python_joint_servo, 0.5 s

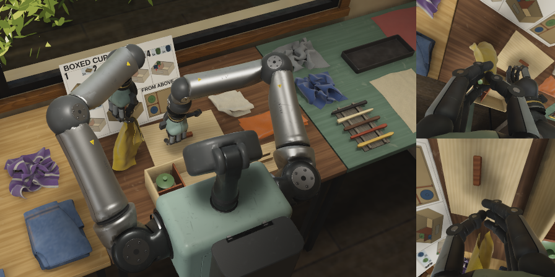R joints 112 21 -113 103 -67 4 -14, 556 -70 95, 21 3 -98, -97 -11 -21, 0, tips 0 -7 145, 23 2 146, 0 8 148, -23 2 146. L joints 135 13 -123 87 -71 44 -88, 560 86 270, 1 -1 -100, 40 -92 1, 0, tips 0 7 145, 23 4 144, 0 -9 149, -23 4 145. Torso joints 613. Base. Camera -522 378 1554, 55 -30 -78, -42 -91 5
right.servo_j([1.948, 0.361, -1.972, 1.805, -1.175, 0.074, -0.251])
right.gripper.move(0.000)
right.move_thumb(0.000, -0.007, 0.145)
right.move_index(0.023, 0.002, 0.146)
right.move_middle(0.000, 0.008, 0.148)
right.move_ring(-0.023, 0.002, 0.146)
left.servo_j([2.360, 0.219, -2.154, 1.516, -1.236, 0.776, -1.530])
left.gripper.move(0.000)
left.move_thumb(0.000, 0.007, 0.145)
left.move_index(0.023, 0.004, 0.144)
left.move_middle(0.000, -0.009, 0.149)
left.move_ring(-0.023, 0.004, 0.145)
torso.move(0.613)
base.move(0.000, 0.000, 0.000)

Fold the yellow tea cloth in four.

right.move_thumb(0.000, -0.004, 0.144)
right.move_middle(0.000, 0.004, 0.147)
left.servo_j([2.336, 0.206, -2.124, 1.490, -1.270, 0.764, -1.375])
left.move_thumb(0.000, -0.002, 0.141)
left.move_index(0.023, 0.004, 0.145)
left.move_middle(0.000, 0.002, 0.145)
